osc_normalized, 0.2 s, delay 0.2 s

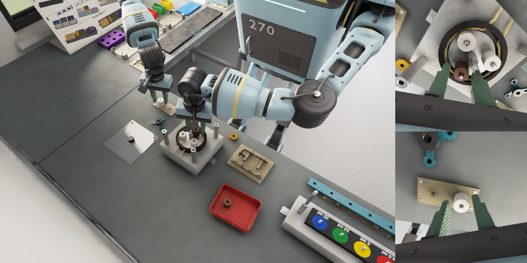R 398 -303 32, 0 0 -100, 41 -91 0, 36. L 464 -69 83, 0 0 -100, 41 -91 0, 36. Base. Camera 872 272 781, -46 -38 -80, -60 80 -3

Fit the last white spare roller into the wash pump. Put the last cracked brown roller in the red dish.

[-0.001, 0.000, -0.003, 0.000, 0.000, 0.000, 1.00, 0.000, 0.000, 0.000, -0.001, 0.006, 0.000, 1.00, 0.000, 0.000, 0.000]
